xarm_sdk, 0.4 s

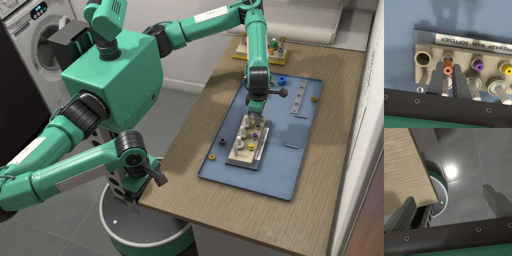R 440 -372 246, 0 0 -100, 0 -100 0, 110. L 552 177 88, 0 0 -100, 14 -99 0, 14. Base. Camera 956 -796 1161, -42 56 -72, 86 49 -12
right.set_servo_cartesian([439.9, -372.3, 245.7, -179.9, 0.1, 0.0])
right.set_gripper_position(850)
left.set_servo_cartesian([551.7, 176.8, 87.9, 180.0, 0.0, 7.9])
left.set_gripper_position(111)
base.move(0.0, 0.0, 0.0)

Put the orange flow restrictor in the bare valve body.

right.set_servo_cartesian([439.9, -372.2, 245.8, -180.0, 0.1, 0.0])
left.set_servo_cartesian([552.9, 176.9, 74.8, 179.4, 0.3, 7.8])
left.set_gripper_position(3)
base.move(0.0, 0.1, 0.0)
